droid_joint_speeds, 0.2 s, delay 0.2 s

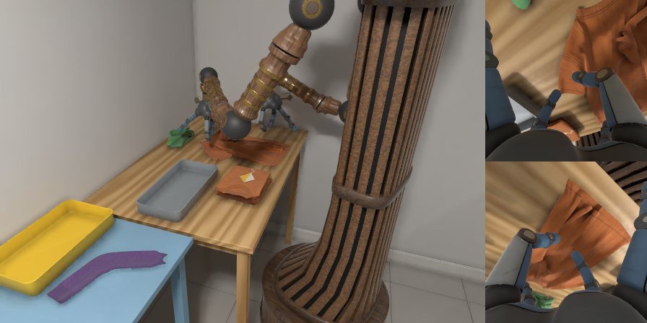R joints -11 -3 -2 118 0 -115 -85, 480 -147 911, -1 0 -100, -15 99 0, 40, tips 0 -30 179, 146 0 157, 0 29 178, -146 0 157. L joints 31 27 -62 93 24 -104 157, 637 103 901, 1 -1 -100, 53 -85 1, 40, tips 0 30 179, 146 0 157, 0 -30 179, -146 0 157. Torso joints 529. Base. Camera -452 1206 1580, 55 -69 -47, -77 -63 2

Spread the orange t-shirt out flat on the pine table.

[0.02, 0.18, 0.02, -0.19, 0.01, 0.00, 0.05, 0.80, 0.000, 0.000, 0.000, 0.000, 0.000, 0.000, 0.000, 0.000, 0.000, 0.000, 0.000, 0.000, 0.30, -0.21, -0.14, 0.24, -0.16, -0.10, 0.05, 0.80, 0.000, 0.000, 0.000, 0.000, 0.000, 0.000, 0.000, 0.000, 0.000, 0.000, 0.000, 0.000, 0.003, 0.000, 0.000, 0.00]
